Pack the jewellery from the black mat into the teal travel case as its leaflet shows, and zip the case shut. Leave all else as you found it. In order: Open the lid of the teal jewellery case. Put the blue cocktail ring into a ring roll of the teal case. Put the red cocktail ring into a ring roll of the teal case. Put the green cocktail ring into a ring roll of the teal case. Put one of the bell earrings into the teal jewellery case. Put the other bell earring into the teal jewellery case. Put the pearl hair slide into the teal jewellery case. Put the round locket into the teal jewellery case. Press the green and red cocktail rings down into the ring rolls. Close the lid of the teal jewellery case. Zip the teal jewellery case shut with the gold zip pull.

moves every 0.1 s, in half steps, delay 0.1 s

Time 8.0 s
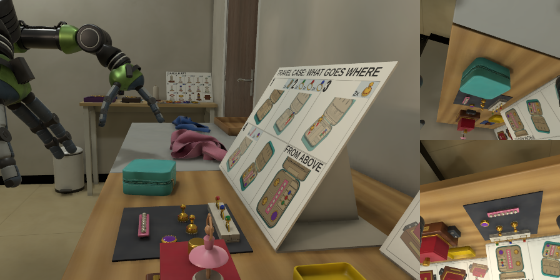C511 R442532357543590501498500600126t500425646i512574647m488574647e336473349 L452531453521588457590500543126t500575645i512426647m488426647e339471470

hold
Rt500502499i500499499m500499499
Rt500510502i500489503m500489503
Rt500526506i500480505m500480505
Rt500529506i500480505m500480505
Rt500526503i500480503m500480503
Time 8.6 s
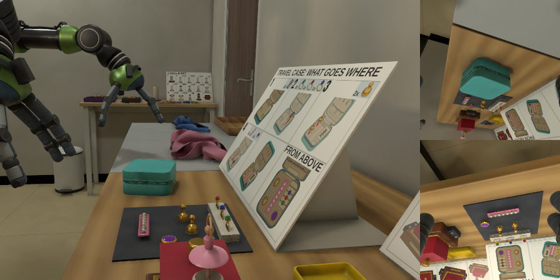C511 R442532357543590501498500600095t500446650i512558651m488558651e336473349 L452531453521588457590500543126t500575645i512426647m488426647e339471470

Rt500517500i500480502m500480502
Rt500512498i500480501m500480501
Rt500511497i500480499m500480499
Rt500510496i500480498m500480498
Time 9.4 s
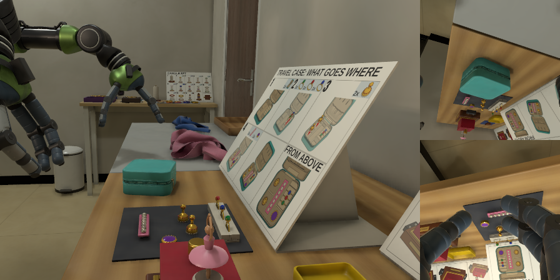C511 R442532357543590501498500600022t500474646i512513648m488513648e336473349 L452531453521588457590500543126t500575645i512426647m488426647e339471470

Ri500483493m500483493
R503500504500498500500i500483491m500483491 L503500494500502500500
R509500507500492502500i500484490m500484490 L510502485498506500500
R520502515503482506500i500486490m500486490 L524502467498514502500
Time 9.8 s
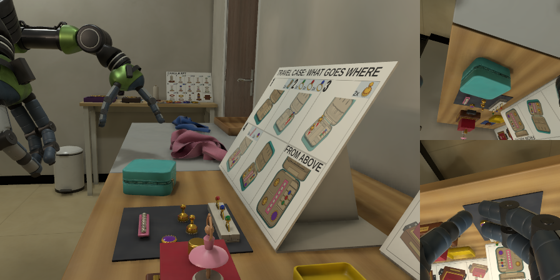C511 R442532357543590501497500600004t500474646i512495640m488495640e336473349 L452531452520588457590500543126t500575645i512426647m488426647e339471470

R534502526503470510500i500490491m500490491 L539504444496522503500
R545504534504460514500i500493492m500493492 L554504424494532503500
R554504541506452515500i500495493m500495493 L563506411493536505500
R558504543506448515500i500496494m500496494 L566508406493538505500
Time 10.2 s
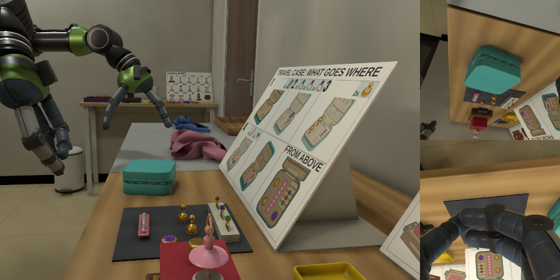C511 R448533362536593510479497598000t500474646i512483629m488483629e340475352 L459532442513587453595502530126t500575645i512426647m488426647e347475473

R560504544506448515500i500497494m500497494 L564510407493538505500
R561502546506448515500i500498494m500498494 L554516420494534503500
R561502546506446517500i500498494m500498494 L540526438494526503500
R561502546506446517500i500498494m500498494 L525530460496516501500
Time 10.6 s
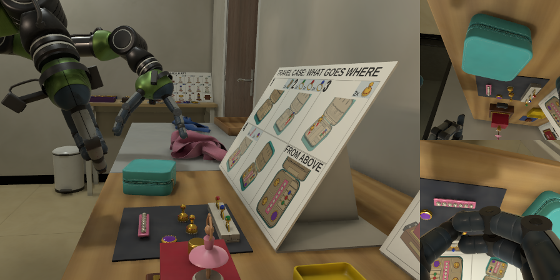C511 R460534371519595524447489584000t500474646i512479621m488479621e355479357 L470535426498585448600506507126t500575645i512426647m488426647e369479472

R561504546506446515500i500499494m500499494 L512528480
R559504549506446515500i500499494m500499494 L503520494
R559504549506446515500i500499494m500499494
R559502547506448515500i500499494m500499494 L498504500500500500500
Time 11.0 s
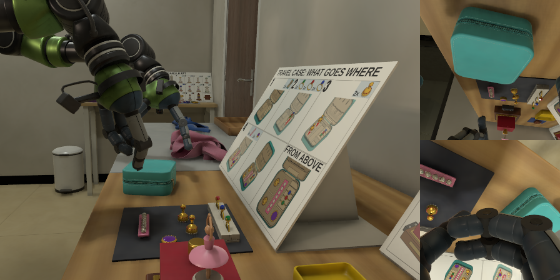C511 R469535378503595530427481566000t500474646i512478615m488478615e367480359 L471539423496585447600506504126t500575645i512426647m488426647e372480471

R556502543506452515500i500499494m500499494
R545502536506460513500i500500494m500500494 L498500500
R534500526505470509500i500500494m500500494
R518498518503482506500i500500494m500500494
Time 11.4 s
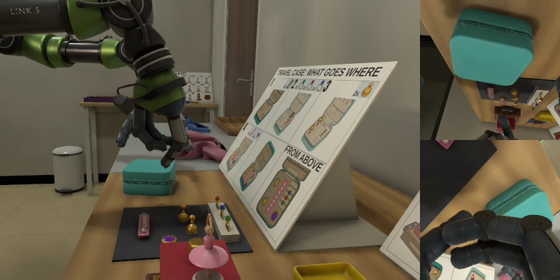C511 R478536386485594532414472543000t500474646i512477608m488477608e384479362 L471539423496585447600507504126t500575645i512426647m488426647e372480471

R509498509502490502500i500501494m500501494
Ri500501494m500501494
Ri500501494m500501494
hold
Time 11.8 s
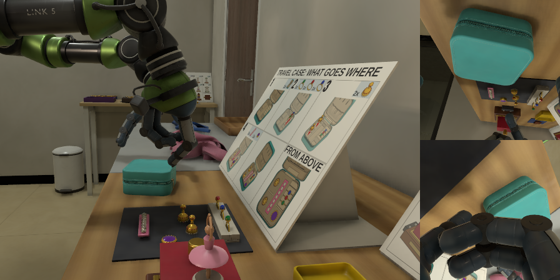C511 R480536387482593532412470537000t500474646i512478599m488478599e389478363 L471539423496585447600507504126t500575645i512426647m488426647e372480471

hold
L499512496t500495500i500505500m500505500
L499526490
L498544484t500495500i500505500m500505500
L498552482t500496500i500504500m500504500
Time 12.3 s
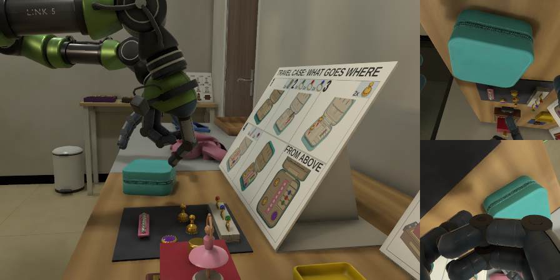C511 R480536387482593532412470537000t500474646i512478597m488478597e389478363 L471541423496585447600507503124t500571646i512430647m488430647e373480471

L496546484t500499500i500501500m500501500
L497530490t500492502i500506501m500506501
L497514494t500498500i500502500m500502500
Lt500492502i500506502m500506502
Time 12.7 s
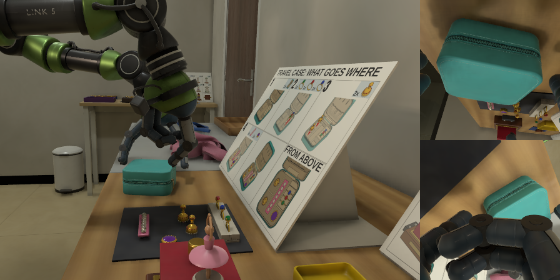C511 R480536387482593532412470537000t500474646i512478597m488478597e389478363 L471549420496585447600507503117t500568646i512433647m488433647e375480471

Lt500501499i500500499m500500499
Lt500494501i500505501m500505501
Lt500504499i500497499m500497499
Lt500503499i500498499m500498499
Li500497499m500497499
